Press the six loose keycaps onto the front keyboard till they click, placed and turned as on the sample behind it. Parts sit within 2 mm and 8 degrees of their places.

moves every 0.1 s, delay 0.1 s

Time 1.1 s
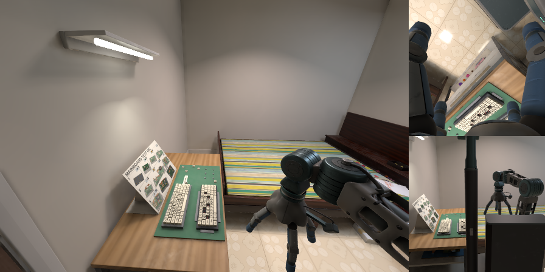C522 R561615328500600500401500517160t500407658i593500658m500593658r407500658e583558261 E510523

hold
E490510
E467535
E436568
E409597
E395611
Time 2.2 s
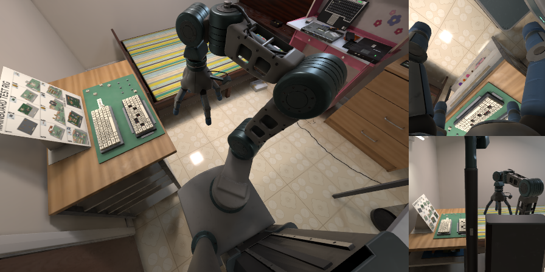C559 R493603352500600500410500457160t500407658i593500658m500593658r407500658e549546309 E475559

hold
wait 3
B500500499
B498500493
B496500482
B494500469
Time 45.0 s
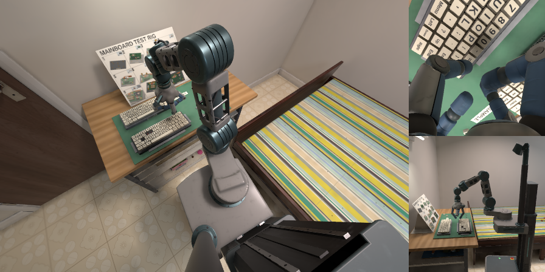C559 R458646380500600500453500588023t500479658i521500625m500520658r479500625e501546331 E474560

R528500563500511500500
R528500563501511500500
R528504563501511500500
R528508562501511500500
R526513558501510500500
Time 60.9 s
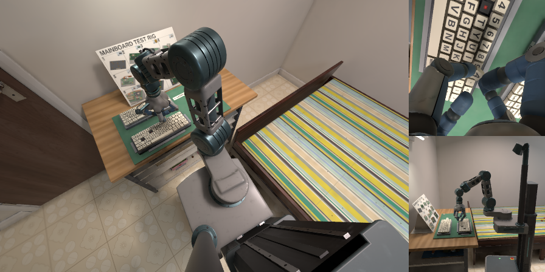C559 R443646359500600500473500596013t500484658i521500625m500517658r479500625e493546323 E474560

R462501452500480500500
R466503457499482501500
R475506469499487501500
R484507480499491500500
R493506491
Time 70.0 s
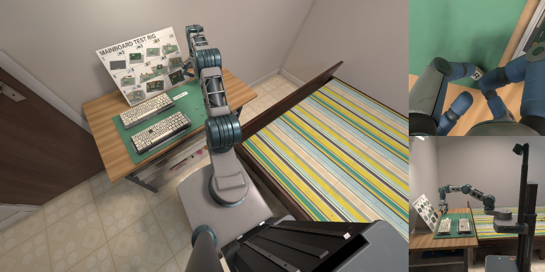C559 R486654449500600500487500599013t500484658i521500625m500516658r479500625e502583379 E474560

hold
hold
R499498498500501500500
R497495494500502500500
R492489484500504500500
R486484474500507500500
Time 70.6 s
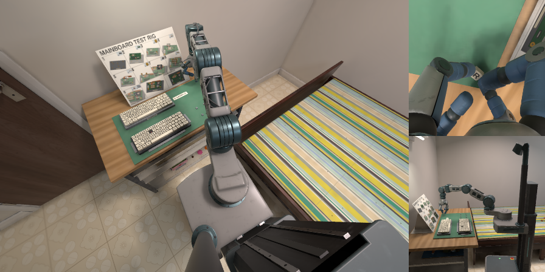C559 R485653448500600500489500599013t500484658i521500625m500516658r479500625e502581378 E474560

R479483462500511500500
R474487453500515500500e494461465
R472492447499516500500
R472497444499517500500
R470500443499517500500
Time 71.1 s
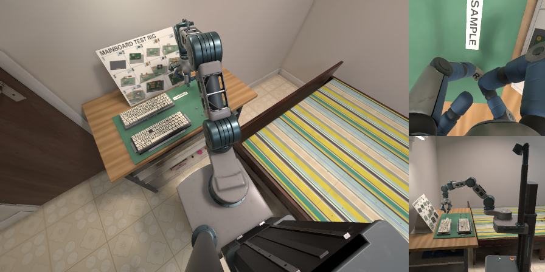C559 R474646428500600501510499599013t500484658i521500625m500516658r479500625e499562362 E474560

R470500443499516500500
R471500444499516500500
R471500444499517500500
R470500444499517500500
R470500445499517500500
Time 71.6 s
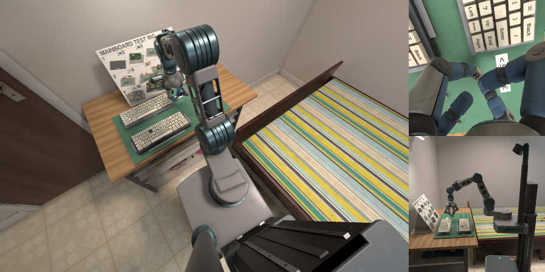C559 R457646394500600501543499590013t500484658i521500625m500516658r479500625e493549338 E474560

R470500445499517500500
R470500445499517500500
R470500445499517500500
R471500446499516500500
R474501450499515500500
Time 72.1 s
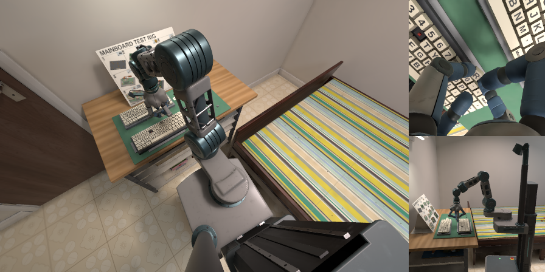C559 R442646368500600500567500574013t500484658i521500625m500516658r479500625e489546324 E474560

R478504458500513500500
R484506470500509500500
R490507481499506500500
R495505492
R499504498
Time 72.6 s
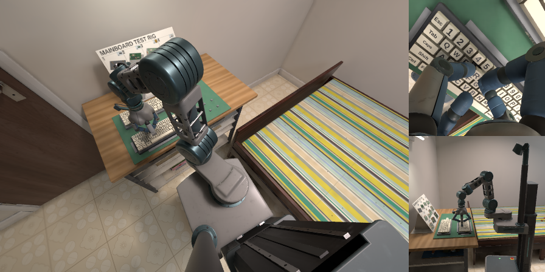C559 R432648347500600500581500558013t500484658i521500625m500516658r479500625e483546315 E474560

R500502500
hold
hold
hold
R500500501
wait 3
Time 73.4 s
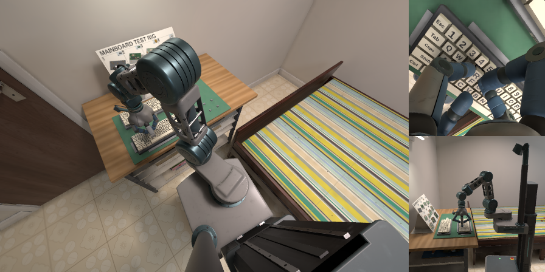C559 R432649347500600500581500558013t500484658i521500625m500516658r479500625e483546315 E474560

Rt500496500m500504499
hold
Rt500497500
Rm500502500
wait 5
R501498501501500499500
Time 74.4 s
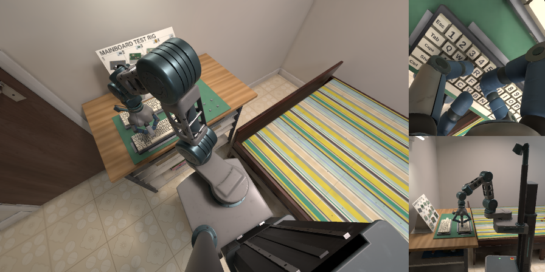C559 R432649347500600500581500558020t500480658i521500625m500520657r479500625e483546315 E474560

R503497502502500498500
R505497504504500496500
R508497505504500494500
R507498504504500494500
R505500503503500496500
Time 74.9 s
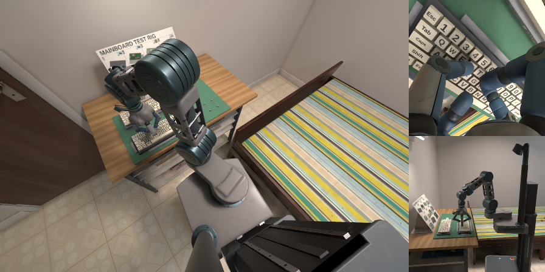C559 R434648349507600505581492558020t500480658i521500625m500520657r479500625e483546314 E474560

R502502501502500497500
R501503501
R500504500500500500500
R500505500
R501506500t500498501
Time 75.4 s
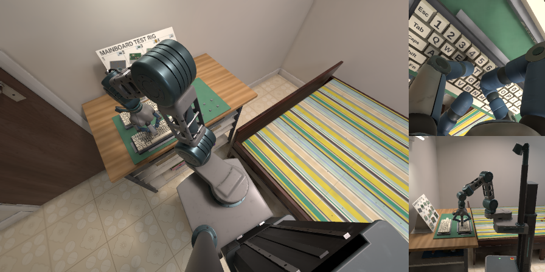C559 R435649350510599507581488558019t500481657i521500625m500520657r479500625e481546314 E474560

R501508501t500497502
R501509501t500494503
R502510501t500490505
Rt500486506
Rt500482507
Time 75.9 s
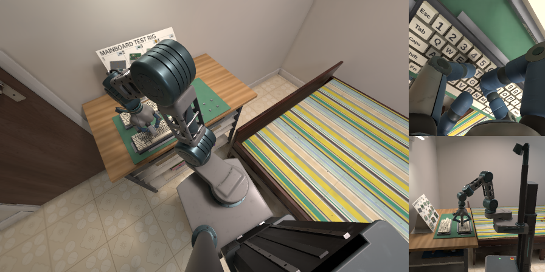C559 R435650350508599507581489558017t500484656i521500625m500520657r479500625e480546314 E474560

Rt500478508
Rt500476508
R501510501t500476508
Rt500475507
R500509500t500476507
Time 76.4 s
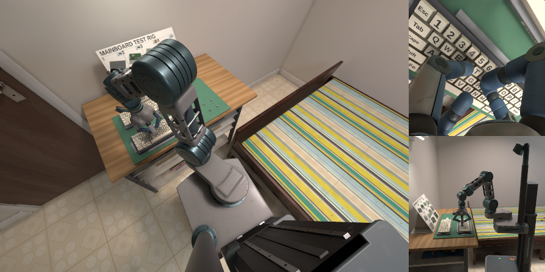C559 R435649350508599507581489558020t500480657i521500625m500520657r479500625e481546314 E474560

R499505499t500476507
R500497500t500478507
R503484501t500481506
R513474505500500500500t500493502
R530468513499500501500t500513496
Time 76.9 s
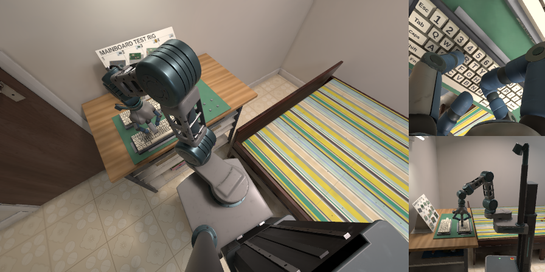C559 R438642351509599507581489558041t500460664i521500625m500520657r479500625e487545312 E474560

R544467521498500502500t500518494
R552467525498500503500t500515495
R556467526498500503500t500508497e543502494
R558468527497500503500e537503496
R556468527497500502500e529502497
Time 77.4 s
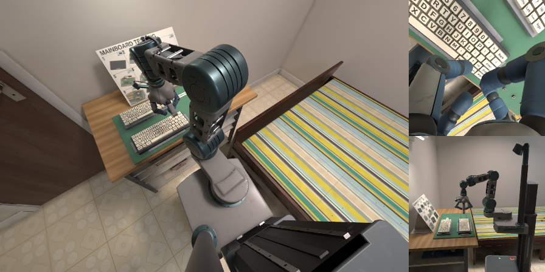C559 R465625364503600503581496559021t500479658i521500625m500520657r479500625e509545308 E474560

R551467524497500502500
R542471519498500502500
R528479513
R514487507
hold
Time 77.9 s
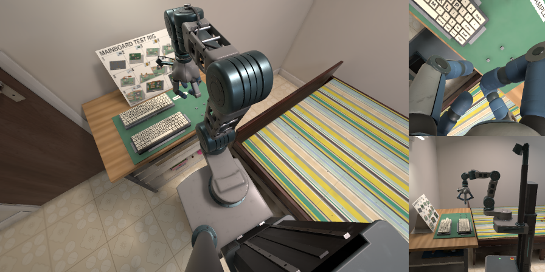C559 R483612372500600501581500559021t500479658i521500625m500520657r479500625e516546307 E474560

R501499501
R500500500
hold
hold
hold
hold
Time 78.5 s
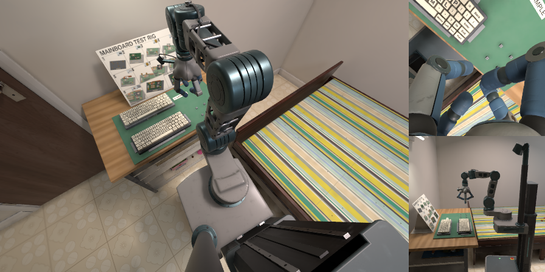C559 R483611372500600500581500559021t500479658i521500625m500520657r479500625e516546308 E474560

R499501500
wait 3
Rt500499500i501500502m500502501r499500502
Rt500484505i511500517m500517506r489500517
Rt500458507i537500532m500543507r463500532
Rt500442502i561500531m500562502r439500531
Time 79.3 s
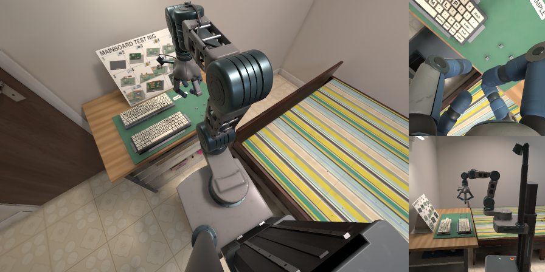C559 R483612372500600500581500559037t500471661i526500634m500527661r474500634e516546308 E474560

Rt500445495i558500518m500559495r442500518
Rt500464492
Rt500483495i522500497r478500497
hold
Ri506500499r494500499
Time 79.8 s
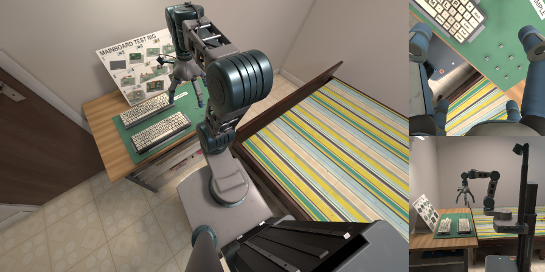C559 R483612372500600500581500559160t500407657i591500658m500592658r409500658e516546308 E474560

hold
hold
hold
hold
hold
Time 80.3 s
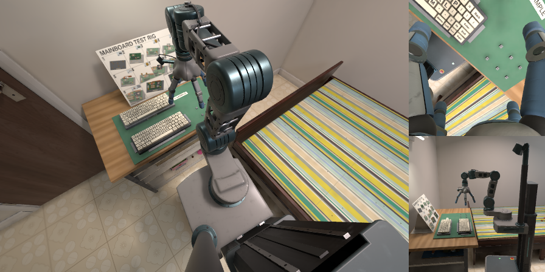C559 R483612372500600500581500559160t500407657i594500658m500593658r406500658e516546308 E474560

hold
hold
hold
hold
hold
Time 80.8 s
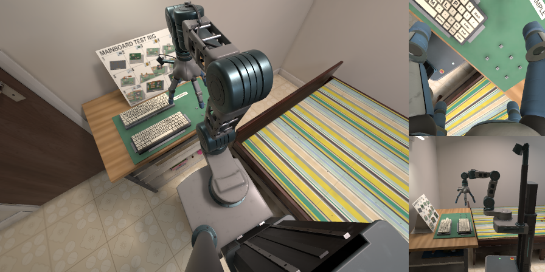C559 R483612372500600500581500559160t500407657i594500658m500593658r406500658e516546308 E474560

done
